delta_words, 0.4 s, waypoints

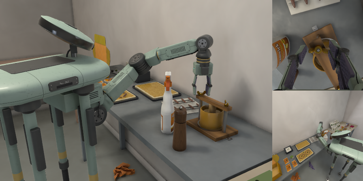R 315 446 1232, -1 100 1, 100 1 3, 53. Base. Camera 621, -1 33 94, 100 3 0

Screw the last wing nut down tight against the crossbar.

R right 0 ccw 42 B500500500
